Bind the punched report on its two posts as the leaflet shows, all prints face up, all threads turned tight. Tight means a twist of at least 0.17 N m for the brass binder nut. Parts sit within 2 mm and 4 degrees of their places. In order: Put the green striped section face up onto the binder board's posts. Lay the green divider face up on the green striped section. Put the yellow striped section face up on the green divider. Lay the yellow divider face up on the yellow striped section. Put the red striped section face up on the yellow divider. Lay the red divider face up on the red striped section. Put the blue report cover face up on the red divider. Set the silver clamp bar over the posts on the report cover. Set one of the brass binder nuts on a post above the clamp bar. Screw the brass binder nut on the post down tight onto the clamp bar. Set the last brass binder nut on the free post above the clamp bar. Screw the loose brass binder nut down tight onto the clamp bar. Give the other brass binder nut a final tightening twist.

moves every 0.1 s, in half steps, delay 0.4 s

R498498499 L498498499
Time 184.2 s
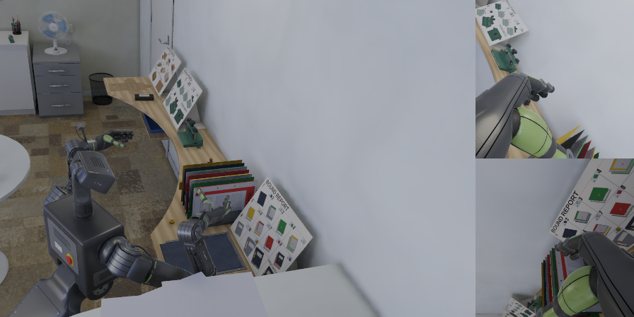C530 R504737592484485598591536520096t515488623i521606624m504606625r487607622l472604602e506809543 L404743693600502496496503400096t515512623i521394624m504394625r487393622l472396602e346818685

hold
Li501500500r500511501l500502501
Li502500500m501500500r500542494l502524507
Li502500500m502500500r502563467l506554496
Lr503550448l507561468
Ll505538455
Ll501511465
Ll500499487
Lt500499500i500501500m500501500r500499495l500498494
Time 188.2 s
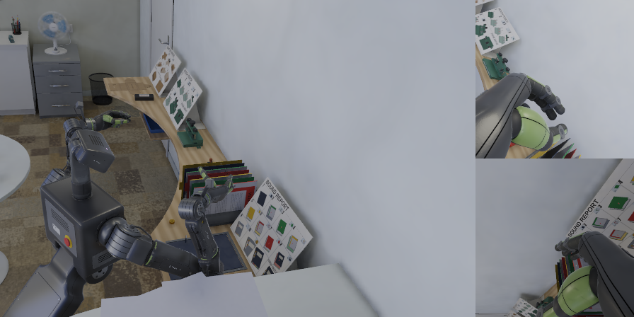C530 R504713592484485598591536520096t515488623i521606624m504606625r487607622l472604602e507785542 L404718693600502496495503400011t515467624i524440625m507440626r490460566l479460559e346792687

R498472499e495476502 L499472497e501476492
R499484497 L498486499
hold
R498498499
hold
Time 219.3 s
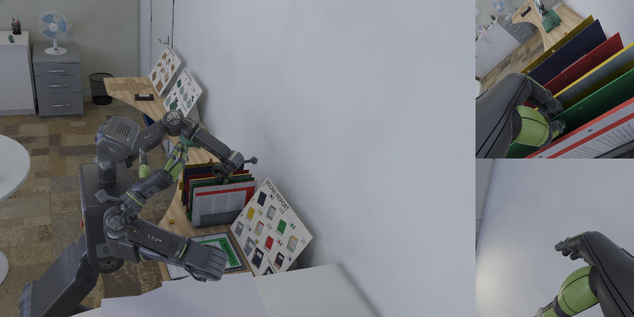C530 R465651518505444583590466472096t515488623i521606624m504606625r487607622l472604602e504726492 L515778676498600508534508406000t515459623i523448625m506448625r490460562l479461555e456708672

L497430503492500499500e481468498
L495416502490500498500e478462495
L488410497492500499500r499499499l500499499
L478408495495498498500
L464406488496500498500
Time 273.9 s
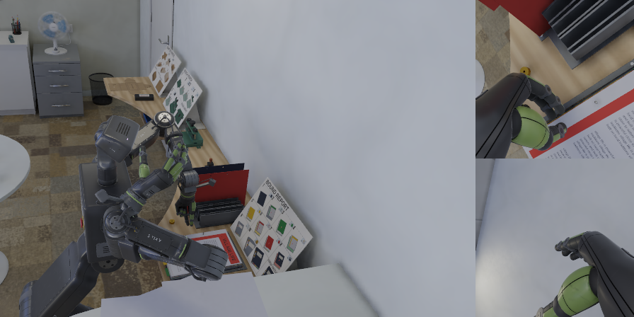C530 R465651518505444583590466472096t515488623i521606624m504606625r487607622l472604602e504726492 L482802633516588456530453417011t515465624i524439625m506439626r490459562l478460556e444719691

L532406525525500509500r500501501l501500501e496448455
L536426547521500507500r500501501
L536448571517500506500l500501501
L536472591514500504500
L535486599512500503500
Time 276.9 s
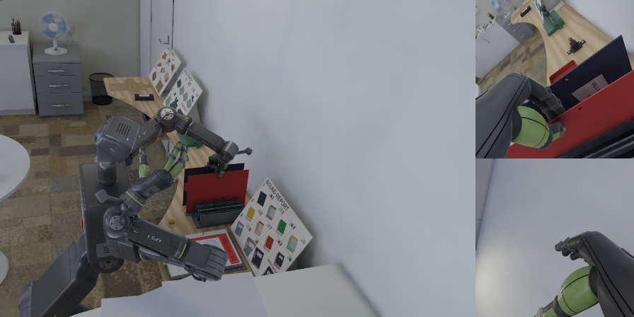C530 R465651518505444583590466472096t515488623i521606624m504606625r487607622l472604602e504726492 L510777692497600506534507406003t515462624i523443625m507444625r490460566l478461559e448709683

L497498501t502484494i499508497m499508496
Lt502485494i499507497m499508496r500500497l501499497
Lr500500497
Lt501487495l500500498
Lr500500497l500500498
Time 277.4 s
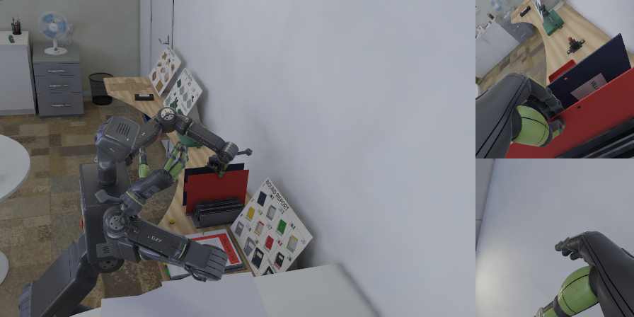C530 R465651518505444583590466472096t515488623i521606624m504606625r487607622l472604602e504726492 L510778692498600506534507406000t515458623i523445625m506445624r490460564l479461558e448709683

Ll500500498
Lr500499497l500499498
L497494501
L497474501r500499498l500499498
L496452500496500498500
L496432500495500498500
L492422499493500497500r500499499l500499499
L477426492493500497500
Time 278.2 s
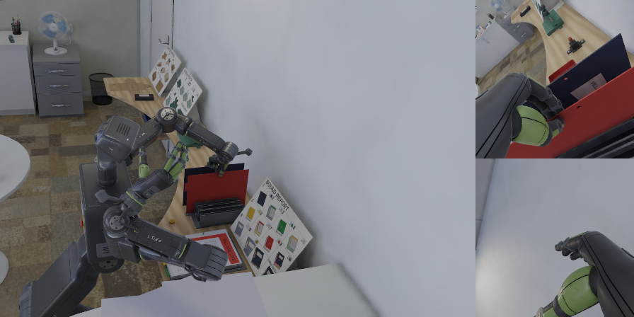C530 R465651518505444583590466472096t515488623i521606624m504606625r487607622l472604602e504726492 L510778692498600506534507406000t515458623i523446624m506446624r490459558l478459553e448709683

L456440485493500497500
L429462473495500498500e442470522
L409482464495500498500e432476529
L400492459494500499500e429486532
L401494456492500499500e432492529
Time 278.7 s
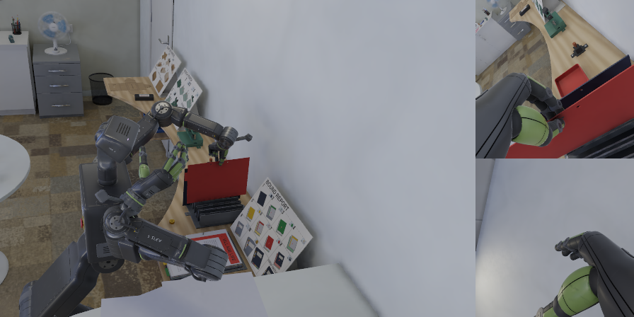C530 R465651518505444583590466472096t515488623i521606624m504606625r487607622l472604602e504726492 L508760691500600501534501406000t515458623i523446624m506446624r490458556l478458551e442702684

L417500445486500496500e446498524
L441510432478500495500e464502517
L475520419471500491500
L503526411467500490500
L514530410465500491500
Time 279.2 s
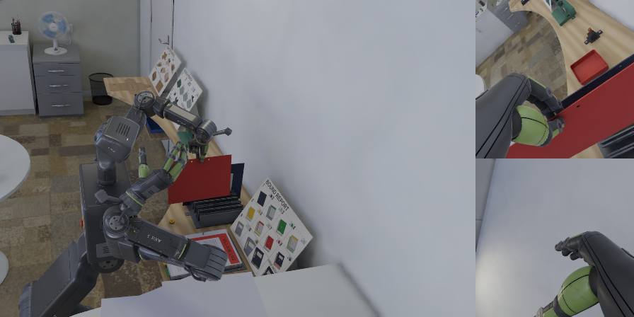C530 R465651518505444583590466472096t515488623i521606624m504606625r487607622l472604602e504726492 L485755680503600496534495406000t515458623i523446624m506446624r490458556l478458551e424697691

L519532410464500488500
L521536409464500488500e528514497
L526538408467502490500e536512492
L530542408470500489500e545516487
L532544409472500490500
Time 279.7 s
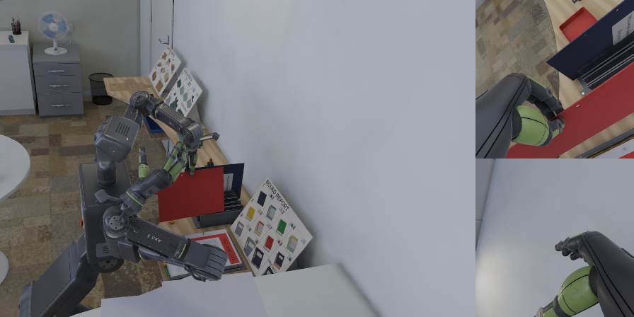C530 R465651518505444583590466472096t515488623i521606624m504606625r487607622l472604602e504726492 L479760657511595471532468411000t515458623i523446624m506446624r490458556l478458551e421699694

L531542415474500490500
L527536425475500491500
L519528443481500494500
L512518464489500495500
L506508483493500497500
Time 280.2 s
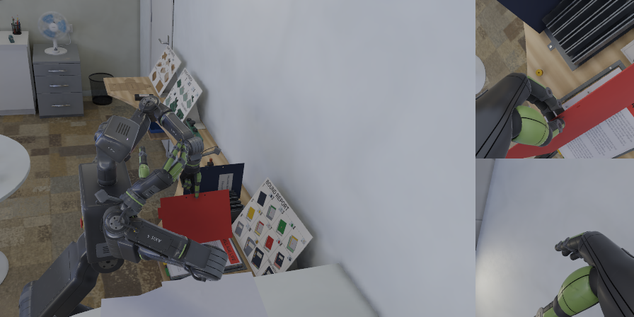C530 R465651518505444583590466472096t515488623i521606624m504606625r487607622l472604602e504726492 L487770632520581445528441424000t515458623i523446624m506446624r490458556l478458551e432703691

L500500496496500498500
L497498501
hold
L500500500
L502510495501502498500
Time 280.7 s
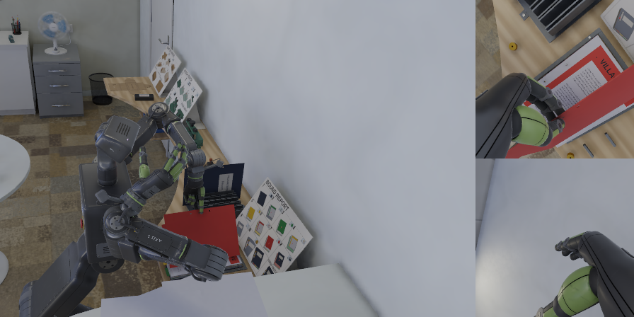C530 R465651518505444583590466472096t515488623i521606624m504606625r487607622l472604602e504726492 L492777617524571434524430433000t515458623i523446624m506446624r490458556l478458551e440707689

L505522489502504496500e514500489
L502528495
L498532504499502497500
L491536520499502497500t500486494i498507497m500506497r499499499
L484540537
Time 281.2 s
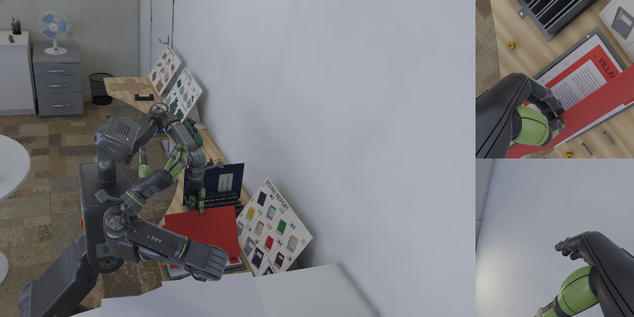C530 R465651518505444583590466472096t515488623i521606624m504606625r487607622l472604602e504726492 L493778617524571434523430433000t515458623i523446624m506446624r490458556l478458551e441708688

L482542540
L484546535
L488550532
L488552527e495522511
L489552524
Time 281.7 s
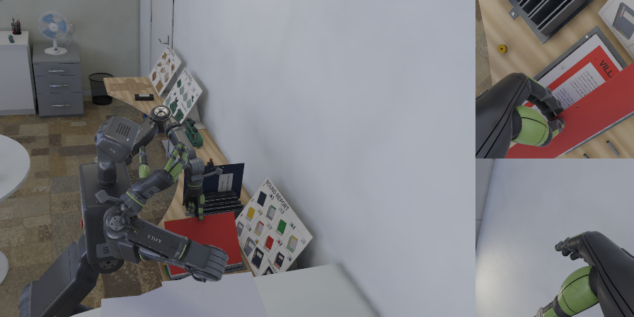C530 R465651518505444583590466472096t515488623i521606624m504606625r487607622l472604602e504726492 L492788620524571434521429432000t515458623i523446624m506446624r490457556l478458551e441712690

L490552522
L493544516
L495532511
L498516505
hold
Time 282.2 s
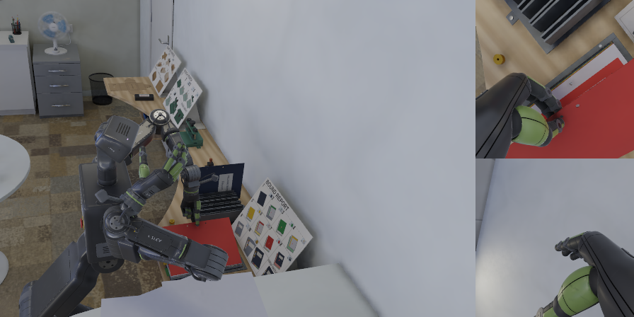C530 R465651518505444583590466472096t515488623i521606624m504606625r487607622l472604602e504726492 L489802628524571433520429432000t515457623i523445624m506446624r489457556l478458551e438719695

L497498501502500501500
Lt501488496i499509497
L497500501
L497510503
L495520506501498498500
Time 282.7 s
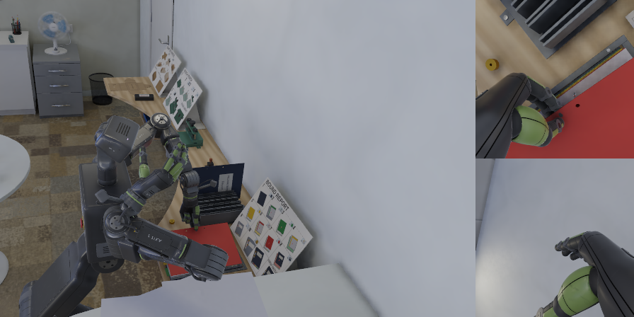C530 R465651518505444583590466472096t515488623i521606624m504606625r487607622l472604602e504726492 L488810630524570433521429433000t515457622i523445625m506445625r489457556l478458551e438724697

L492524507
L493522506
L496512505502500501500e501516503
Le498510504
hold
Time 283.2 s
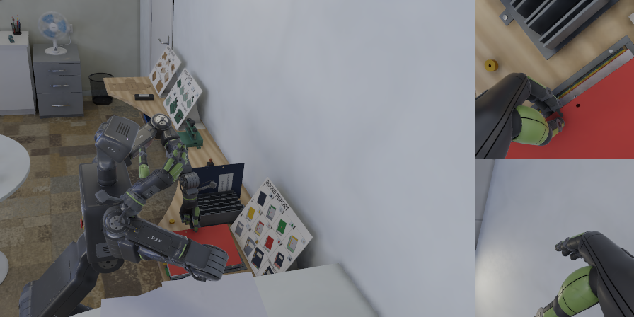C530 R465651518505444583590466472096t515488623i521606624m504606625r487607622l472604602e504726492 L488812631525571434521430432000t515457623i524444625m506445625r489457556l478458551e439725697

Lt501488495i497511496m499509496
hold
L498502499
L498508499503498499500
L498510499
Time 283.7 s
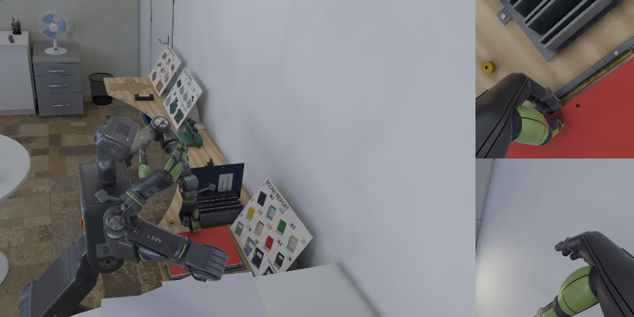C530 R465651518505444583590466472096t515488623i521606624m504606625r487607622l472604602e504726492 L487815632525571434521430432000t515457623i524444625m506445625r489457556l478458551e438728698

L498510499
L500508500500500500500
L498510499
hold
hold
L498500499
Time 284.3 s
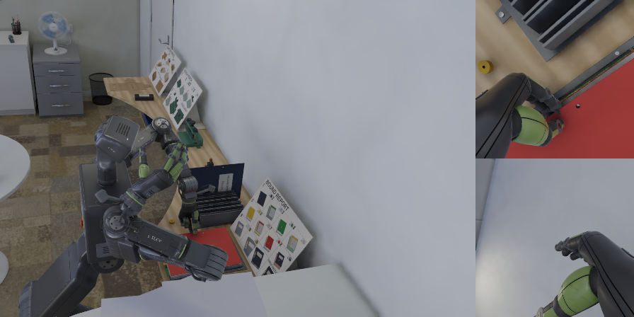C530 R465651518505444583590466472096t515488623i521606624m504606625r487607622l472604602e504726492 L487817632526571435521430432000t514458623i522444625m506446625r489457556l478458551e439729697

hold
Lt501491497i499508497m500506497
Lt500497499i500503499m500502499
Lt500501500i500499500m500499500
Lt500503500i499497500m500497500
Lt500504500m500497499
L498498499500500500500i500498500
hold
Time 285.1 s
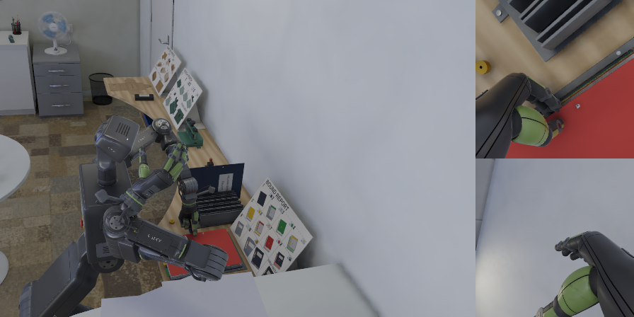C530 R465651518505444583590466472096t515488623i521606624m504606625r487607622l472604602e504726492 L487819632525571434521430432000t514458623i523442626m506444626r489457556l478458551e439730697

Lt500501500i500499500m500498501
hold
L494496504502500501500i500499500m499498501
L491494505504500502500m499497501
L489492504506500501500
L489494506508500501500i500501500m501500500
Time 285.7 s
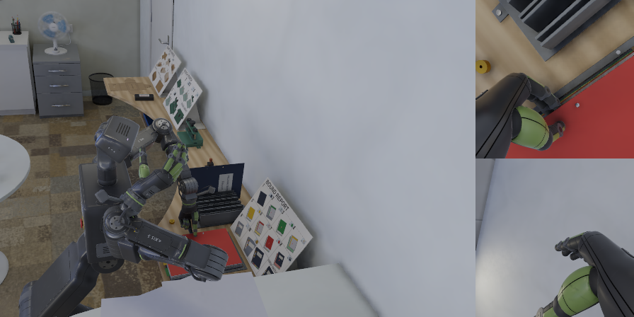C530 R465651518505444583590466472096t515488623i521606624m504606625r487607622l472604602e504726492 L487819631525571434521430432006t514462623i522440626m506442625r489457556l478458551e440730697

L488494508509500504500m501501500
L489494506509500504500
L487492505509500504500
L488488503509500504500
L488478501509498504500t500501501m500499500r500501502l500501501
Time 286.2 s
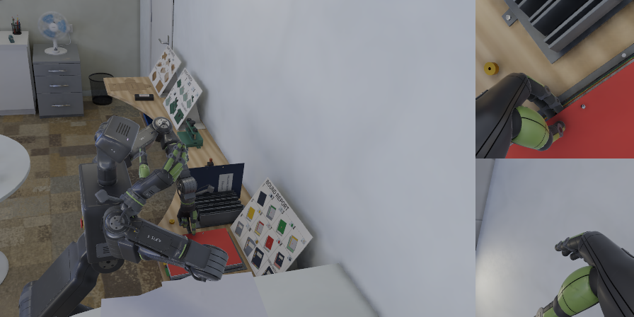C530 R465651518505444583590466472096t515488623i521606624m504606625r487607622l472604602e504726492 L485818633524575438523434428008t514462623i522439626m505440626r489457556l478458551e440728697

L487464499512498508500t500503501i501500500r500502506l501502505e513466482
L490438493517498510500r500500505l500501503e518446469
L497416488524498511500t501503501r500501503l501501505
L502404486529498513500r500500502l500500503
L506400487534498513500r500500502l500500502
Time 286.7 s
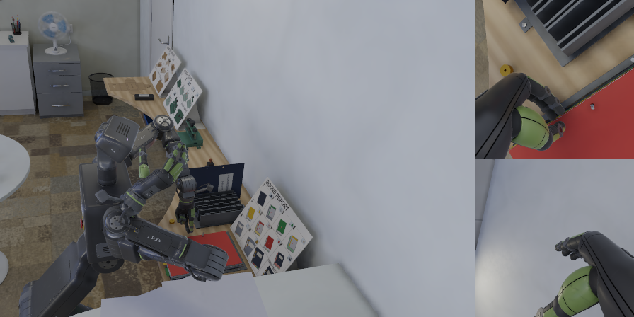C530 R465651518505444583590466472096t515488623i521606624m504606625r487607622l472604602e504726492 L482814634521581446526442423008t514463623i522440626m506440626r490458557l478458552e441725695

L511398494532500512500r500500502l500500502
L520398505530500511500r500500502e508438442
L528400517528500510500r500500502e501444448
L533406528525500509500r500500502l501501501e497458462
L531428553518500508500e490476487
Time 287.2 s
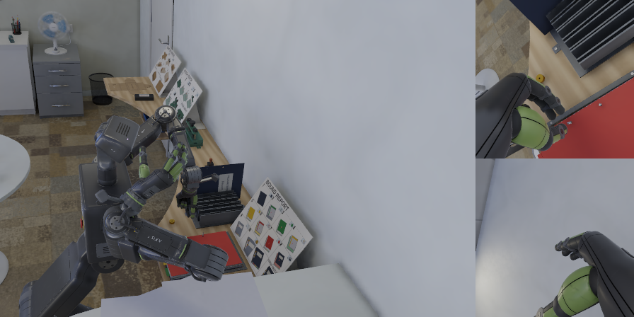C530 R465651518505444583590466472096t515488623i521606624m504606625r487607622l472604602e504726492 L483791632512595470533468411012t515466624i523440626m506439626r490459563l478460557e447708683

L527454578515500507500r500501501
L523476596512500503500
L520488603510500502500
L519492605508500501500
L517494604508500501500
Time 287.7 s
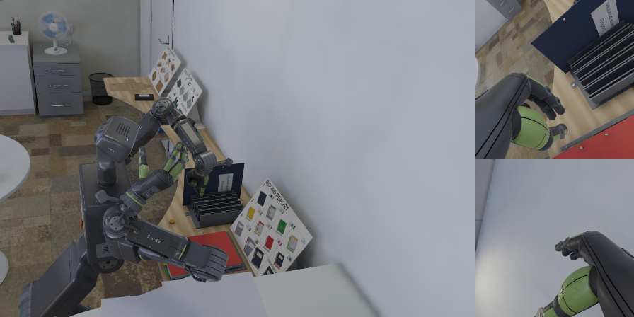C530 R465651518505444583590466472096t515488623i521606624m504606625r487607622l472604602e504726492 L491768642502600492534492407012t515467625i523440626m506439626r490459565l479461560e447695672

L517494604508500501500e480508524
L517492604508500501500
L518492602508500501500
L518496602508500501500
L518508596506500501500
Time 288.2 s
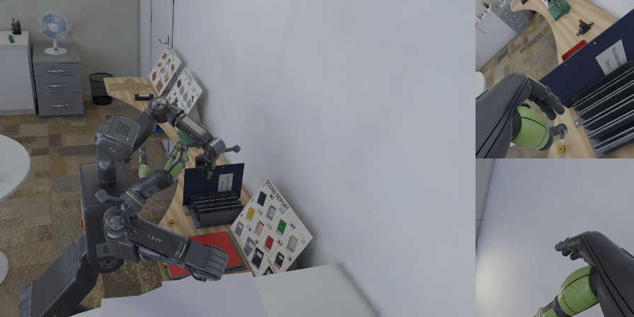C530 R465651518505444583590466472096t515488623i521606624m504606625r487607622l472604602e504726492 L496765671499600500535500406012t515467625i523440626m506439626r490460566l479461560e441698681

L518520587504500500500
L514524566
L509520543
L504510521
hold
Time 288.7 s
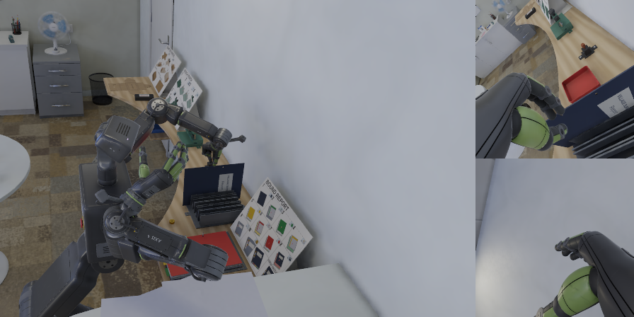C530 R465651518505444583590466472096t515488623i521606624m504606625r487607622l472604602e504726492 L502765698497600506535506406012t515467625i523440626m506439626r490460566l479461560e438702686

hold
hold
hold
hold
hold
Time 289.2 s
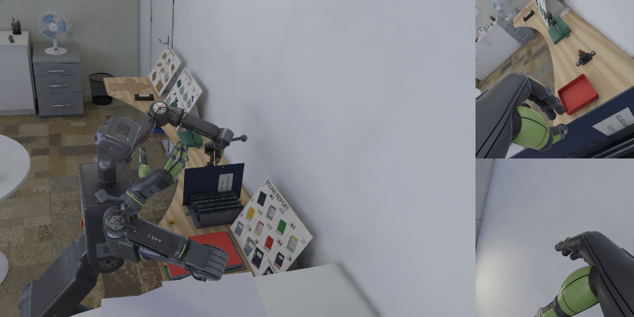C530 R465651518505444583590466472096t515488623i521606624m504606625r487607622l472604602e504726492 L504769707497600507534507406012t515467625i523440626m506439626r490460566l479461560e439706688

L499498497
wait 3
L500508500
L500516500
L498520499
L498522499t500499500i500501500m500501500
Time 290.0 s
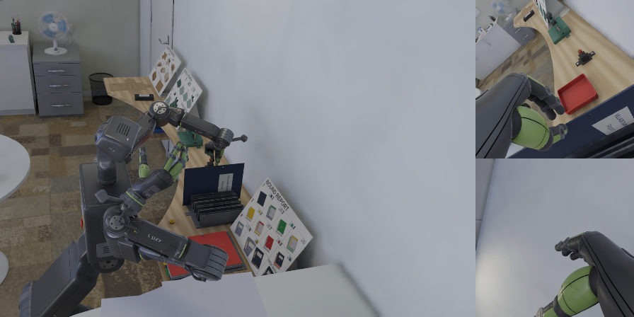C530 R465651518505444583590466472096t515488623i521606624m504606625r487607622l472604602e504726492 L504769706497600507534507406012t515467625i523440626m506439626r490460566l479461560e439706688

L497522501t500494498i500504499m500504498
L497520501t500499500i500501500m500501500
L497516501t500494499i500504499m500503499r500500499l500500499e501516507
L497510501t501489497i499505498m500505498r500500497l501500497e500518509
L497504501t500501500i501500500m501500500r500500501l501500500
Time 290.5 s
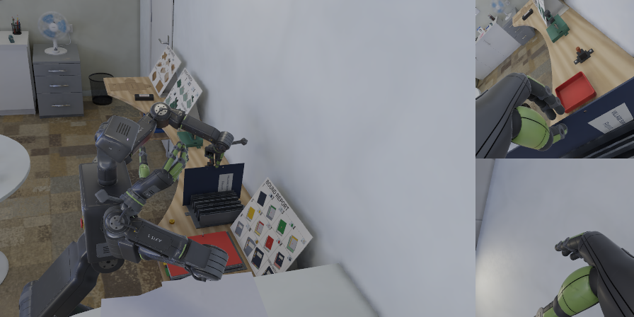C530 R465651518505444583590466472096t515488623i521606624m504606625r487607622l472604602e504726492 L504774706497600507534507406011t515466625i523440626m506440626r490460566l479461560e440708689

Lt500504501i501498501m500499501l500500501
Lt499506502r500500502
Lt500497499i499502499m500502499
Lt501487496i499506498m500506497r500500497l501500498
Lt500495500i500505500m500504500r501500500l501500500
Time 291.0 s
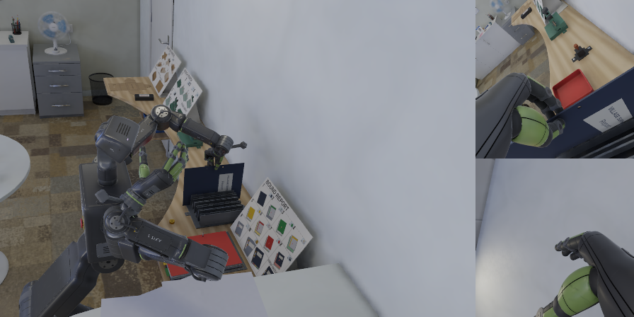C530 R465651518505444583590466472096t515488623i521606624m504606625r487607622l472604602e504726492 L504778706497600507534507406000t515459623i523444625m506444624r490460564l479461558e441711690

Lt500504501i500499501m500498501r500500501
Lt501497499i499501499m500501499r500500501
Lt502488495i499503497m500504497r500500497l500500498
Lt502482493i499508497m499509496
Lr500500497l501500497
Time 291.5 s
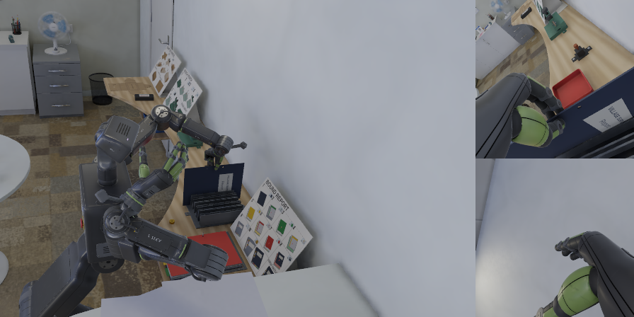C530 R465651518505444583590466472096t515488623i521606624m504606625r487607622l472604602e504726492 L504778706497600507534507406000t515459623i524445625m506445624r490460565l479461558e441711690

Lt501486495r500500497l501499497
Li498508497r500500497
Lr500500497l500500498
Lr500500497l500500498
hold
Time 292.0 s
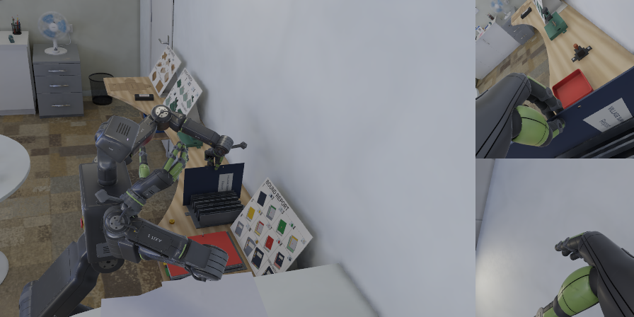C530 R465651518505444583590466472096t515488623i521606624m504606625r487607622l472604602e504726492 L504778706497600507534507406000t516458623i524446625m506445624r490460563l479461557e441711690

L498486499
L497466501496500498500r499499498l500499498
L497446501495500498500
L496430500495500498500
L488424497493502497500r500498499l500499499
